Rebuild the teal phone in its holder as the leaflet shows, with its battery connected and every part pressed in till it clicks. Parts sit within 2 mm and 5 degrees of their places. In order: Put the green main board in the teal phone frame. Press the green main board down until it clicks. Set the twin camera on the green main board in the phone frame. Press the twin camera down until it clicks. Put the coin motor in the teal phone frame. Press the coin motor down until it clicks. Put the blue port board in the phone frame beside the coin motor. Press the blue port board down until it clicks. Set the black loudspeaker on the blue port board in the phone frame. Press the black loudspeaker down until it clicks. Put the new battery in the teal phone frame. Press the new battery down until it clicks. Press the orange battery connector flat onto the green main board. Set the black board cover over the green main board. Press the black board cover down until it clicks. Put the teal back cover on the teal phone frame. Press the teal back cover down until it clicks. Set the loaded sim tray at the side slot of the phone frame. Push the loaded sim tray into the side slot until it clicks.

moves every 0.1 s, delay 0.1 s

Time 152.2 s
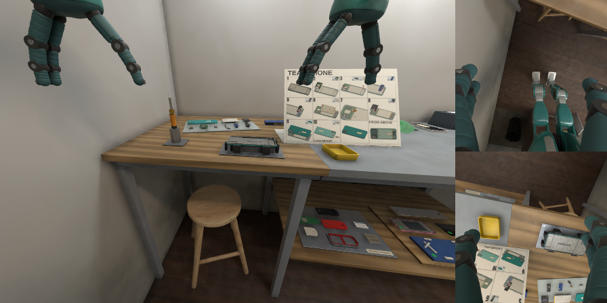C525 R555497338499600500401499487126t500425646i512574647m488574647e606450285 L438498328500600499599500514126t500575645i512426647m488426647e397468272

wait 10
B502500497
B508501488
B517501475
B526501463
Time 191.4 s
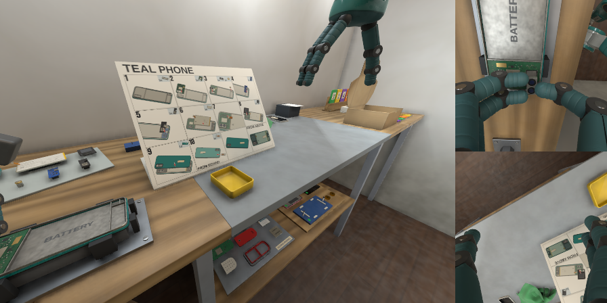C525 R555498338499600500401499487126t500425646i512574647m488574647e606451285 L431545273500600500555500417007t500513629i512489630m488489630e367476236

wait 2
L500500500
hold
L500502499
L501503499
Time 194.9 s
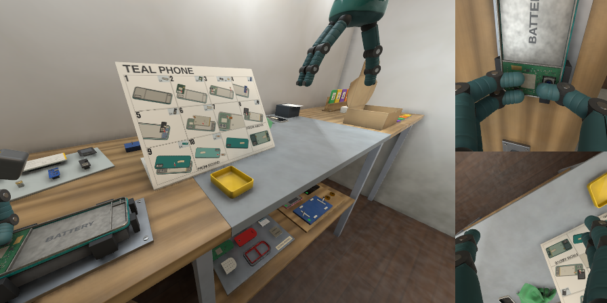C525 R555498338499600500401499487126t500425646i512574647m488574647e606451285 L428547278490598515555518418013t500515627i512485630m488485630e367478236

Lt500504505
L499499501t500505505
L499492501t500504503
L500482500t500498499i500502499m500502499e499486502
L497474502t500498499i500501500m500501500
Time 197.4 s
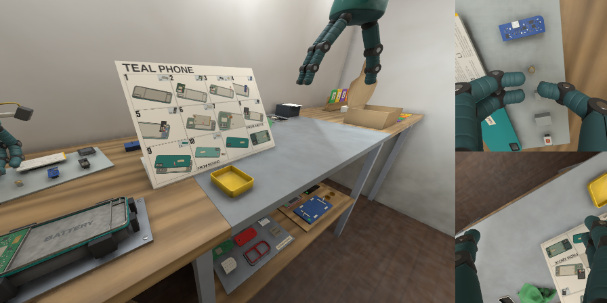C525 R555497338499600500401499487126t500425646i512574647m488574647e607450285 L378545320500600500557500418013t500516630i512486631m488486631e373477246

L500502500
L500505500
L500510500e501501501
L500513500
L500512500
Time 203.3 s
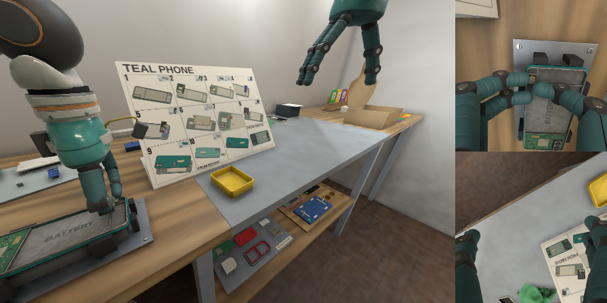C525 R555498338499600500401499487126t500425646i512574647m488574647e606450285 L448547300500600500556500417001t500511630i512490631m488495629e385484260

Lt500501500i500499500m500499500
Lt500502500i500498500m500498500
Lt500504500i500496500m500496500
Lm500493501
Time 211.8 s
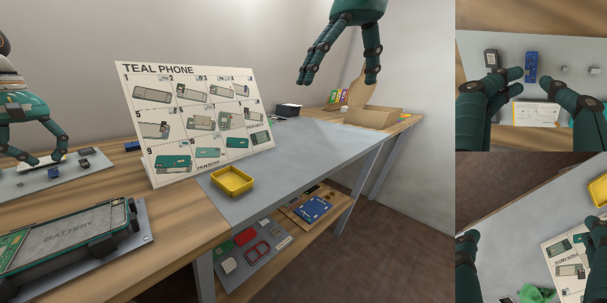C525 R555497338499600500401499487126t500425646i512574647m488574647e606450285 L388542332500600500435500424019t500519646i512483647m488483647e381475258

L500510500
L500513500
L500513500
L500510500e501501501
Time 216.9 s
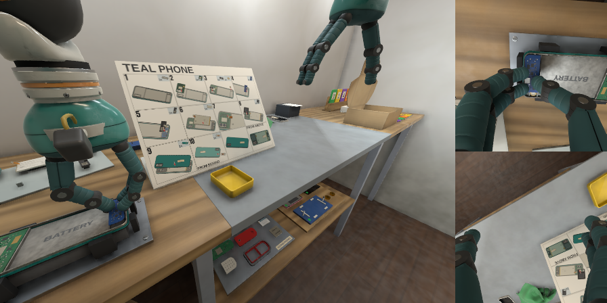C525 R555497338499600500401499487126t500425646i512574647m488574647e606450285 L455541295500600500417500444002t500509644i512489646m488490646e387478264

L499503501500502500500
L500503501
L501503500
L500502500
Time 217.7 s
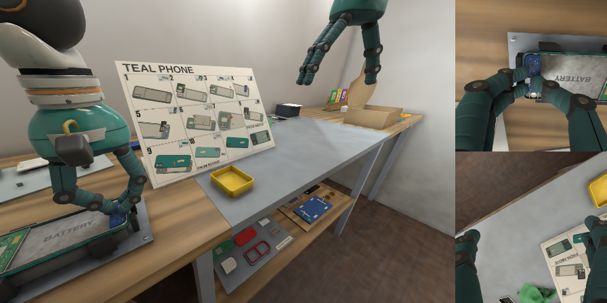C525 R555497338499600500401499487126t500425646i512574647m488574647e606450285 L455543296500600500416500445004t500510645i512489646m488490646e387478264

Li500494501m500493501
hold
hold
hold
hold
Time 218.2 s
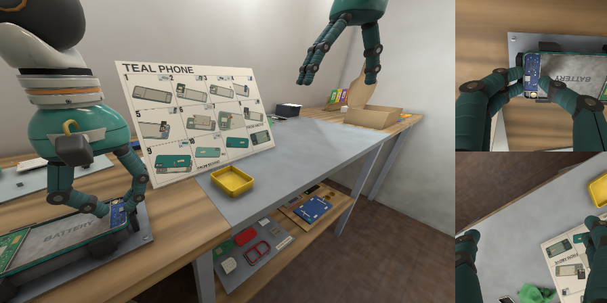C525 R555497338499600500401499487126t500425646i512574647m488574647e606450285 L455543296500600500416500445018t500518645i512483647m488483647e387478264

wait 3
L500499500
L501497500t500504500i500496500m500496500
L503496501501500498500t500511500i500489500m500489500
L505496502503500496500
L508497502504500494500
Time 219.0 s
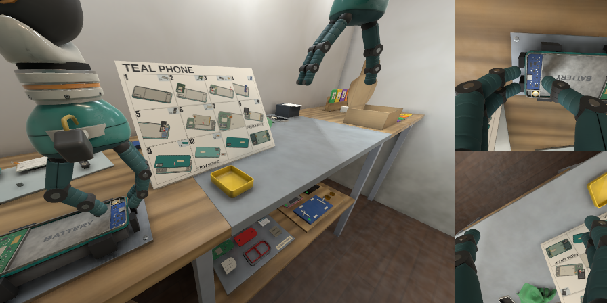C525 R555497338499600500401499487126t500425646i512574647m488574647e606450285 L456541296503600502416503445034t500526645i512475647m488475647e387478263

L510498503505500493500
L510499503505500493500
L508500502504500493500
L506501502503500495500
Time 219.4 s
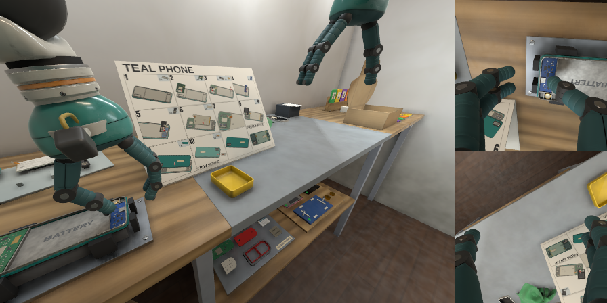C525 R555497338499600500401499487126t500425646i512574647m488574647e606450285 L461541298514599509417517446040t500529645i512472647m488472647e385480261

L504501501502500497500
L502504501
L500506500
L500508500
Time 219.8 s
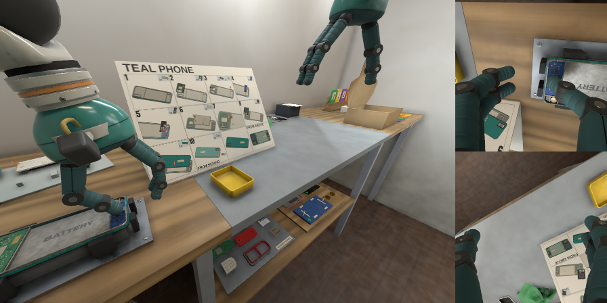C525 R555497338499600500401499487126t500425646i512574647m488574647e606450285 L461542298516598511418519446040t500529645i512472647m488472647e384481261

L500508500
L500510500
L501511500
L501511500t500502502
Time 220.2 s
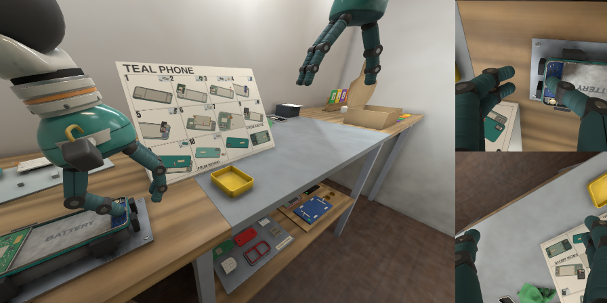C525 R555498338499600500401499487126t500425646i512574647m488574647e606451285 L461543298515598510418518446038t500527644i512472647m488472647e385482261

Lt500503503
Lt500504503
hold
L502509500t500505503
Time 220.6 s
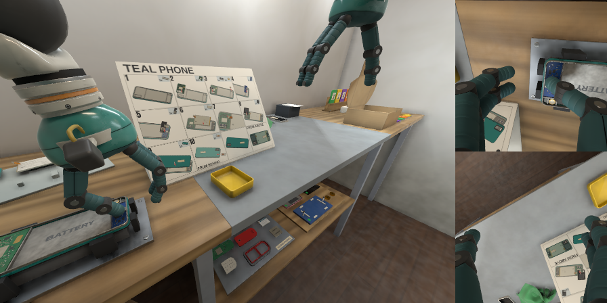C525 R555498338499600500401499487126t500425646i512574647m488574647e606451285 L461543298514599510417517446038t500527644i512472647m488472647e385482261

L501505500t500506503
L501499500t500500502i500505500m500504500
L501490500t500494501i500508500m500507500
L497482501t500494499i500505499m500505499
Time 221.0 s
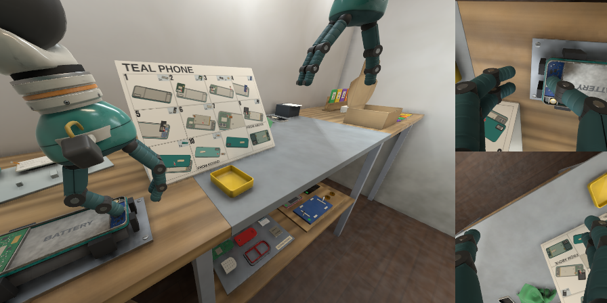C525 R555497338499600500401499487126t500425646i512574647m488574647e606450285 L462541298515598510418518446035t500527646i512475647m488475647e385481261

L481483507501498499500t500485495i500510497m500511497
L464491514500496499500t500479492i500516495m500516495
L451497522500494499500t500498501i500503501m500503501
L445499527500493500500t500504503i500497502m500497502
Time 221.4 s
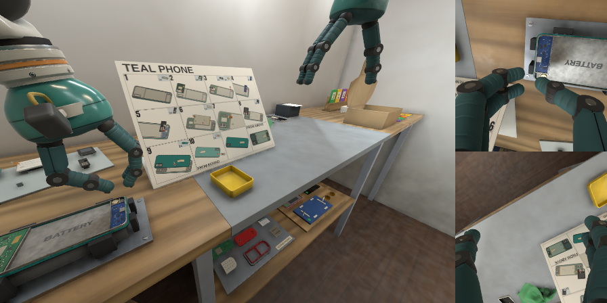C525 R555497338499600501401499487126t500425646i512574647m488574647e607450285 L445536305515598512422519441009t500512643i512486645m488486645e378476254

L444500530500493500500t500498500i500502500m500502500
L445501533500493500500t500504502i500498501m500498501e492492488
L447500536500493500500m500499501
L449499539500493501500t500506502
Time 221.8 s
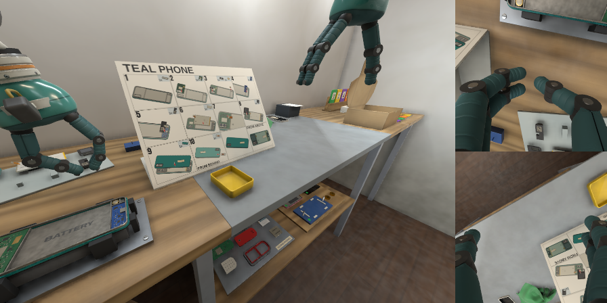C525 R555497338499600501401499487126t500425646i512574647m488574647e606450284 L424536318515598513428519434015t500516645i512484646m488484646e374473248

L452501542497494504500
L456500544495494506500
L464501540493494508500
L471501534492495508500
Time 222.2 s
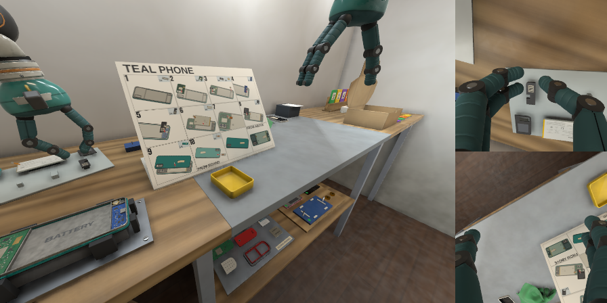C525 R555498338499600500401499487126t500425646i512574647m488574647e606451285 L404537335507600506433509426018t500518645i512483646m488483646e382474259

L481500524494497507500
L489500514497498505500
L495500506499499503500
L499500502
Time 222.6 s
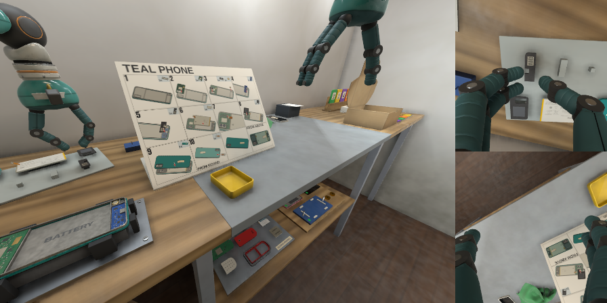C525 R555498338499600500401499487126t500425646i512574647m488574647e606451285 L398536342500600500435501424018t500518645i512483646m488483646e391474268

hold
hold
L500504500
L500509500
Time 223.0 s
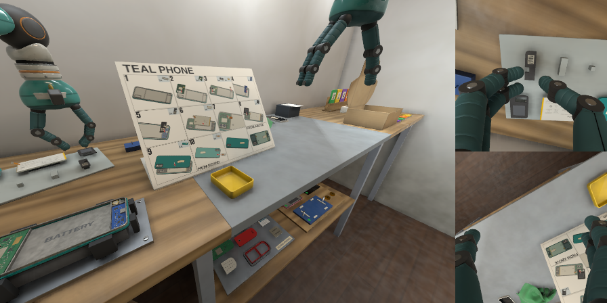C525 R555498338499600500401499487126t500425646i512574647m488574647e606451285 L398537342500600500435500424018t500518645i512483646m488483646e392474268

L500516501
L500521502
L501522501
L501517501
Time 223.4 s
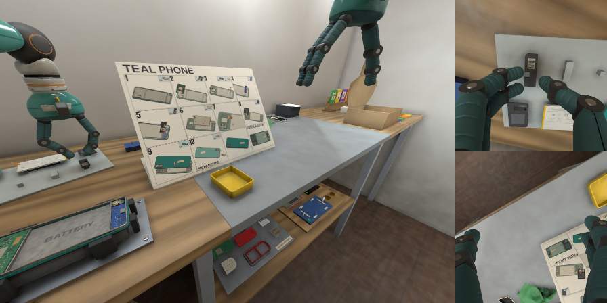C525 R555498338499600500401499487126t500425646i512574647m488574647e606451285 L398545343500600500435500424018t500518645i512483646m488483646e393478269

L500512501500500500500
L500508500
hold
L500501500
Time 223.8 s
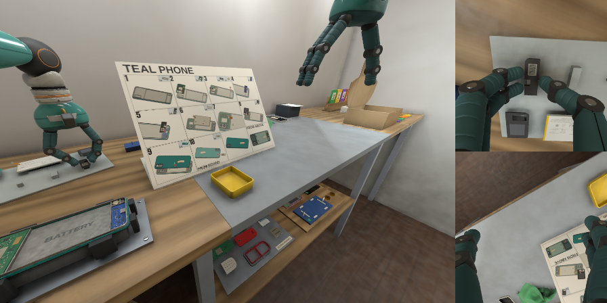C525 R555498338499600500401499487126t500425646i512574647m488574647e606451285 L398549343500600500435500424018t500518645i512483646m488483646e394480269

Lt500496500i500504500m500504500
Lt500495500i500505500m500505500
hold
Lt500495500i500505500m500505500
Lt500498499i500501499m500501499
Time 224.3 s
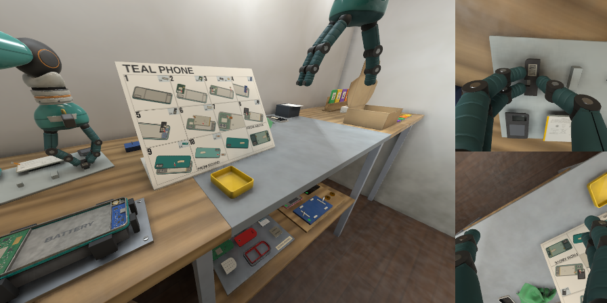C525 R555498338499600500401499487126t500425646i512574647m488574647e606451285 L399549343500600500435500424011t500515646i512486647m488487647e394480269

Lt500496498i500503499m500503499
Lt500496498
Lt500495498i500504499m500504499
Lt500496499i500504499m500504499
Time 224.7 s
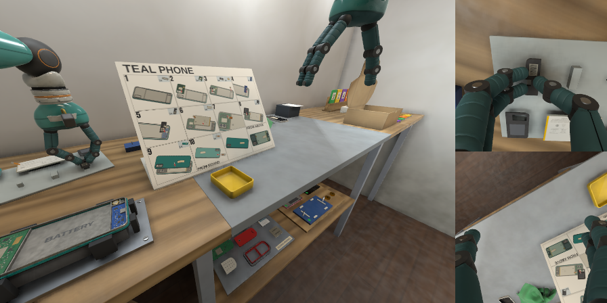C525 R555498338499600500401499487126t500425646i512574647m488574647e606451285 L398548343500600500435500424004t500510644i512489646m488490646e394480269

hold
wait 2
L500500500
L500499500
L500497500
